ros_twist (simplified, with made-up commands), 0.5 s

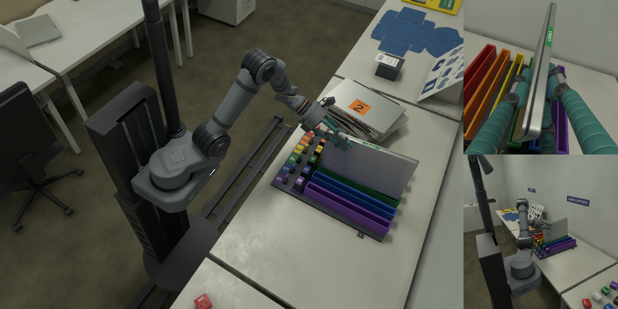R 535 446 250, 92 0 -39, 34 -50 80, 31. Base. Camera 591 -434 1192, -33 51 -79, 84 54 0

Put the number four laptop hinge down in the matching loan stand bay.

twist: {linear: {x: 0.036, y: 0.001, z: -0.049}, angular: {x: 0.01, y: 0.24, z: -0.01}}
gripper: {position: 0.000}
cmd_vel: {linear: {x: 0.000, y: 0.000}, angular: {z: 0.000}}
